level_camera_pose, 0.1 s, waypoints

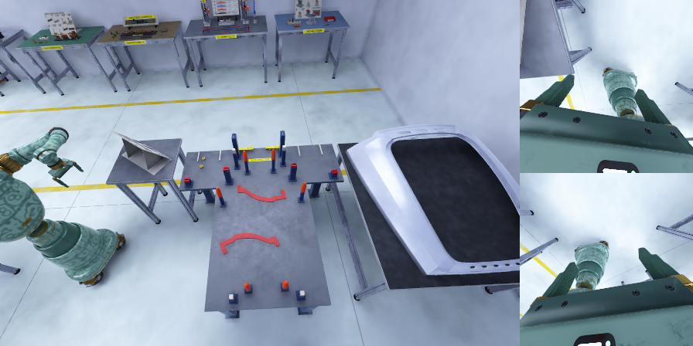R -1346 1033 226, 0 100 -1, -29 -1 -96, 110. L -1187 1031 773, 0 100 0, -28 0 -96, 110. Base. Camera 1481, -3 80 60, 100 4 0
R164758306500600499471499404110 L203758443500600500472500404110 B500500500

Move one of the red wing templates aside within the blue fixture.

R163758307500600499471499404110 L203758444500600500472500404110 B512480507
